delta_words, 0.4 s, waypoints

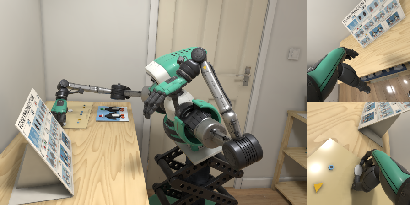R -454 556 1287, 1 100 -1, 13 -1 -99, 20, tips 16 23 107, 17 71 108, 7 44 67, -10 40 60, -21 40 55. L 50 289 828, -1 100 0, 95 1 31, 96, tips 15 12 123, 21 -106 124, 4 -106 125, -13 -107 122, -28 -104 102. Base. Camera 561, 2 29 96, 100 -7 0

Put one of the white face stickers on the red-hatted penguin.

R right 12 up 20 away 9 tipaway 0 close 4t501503499i500497499m500501498r500501499l500501498 L right 0 B500500500
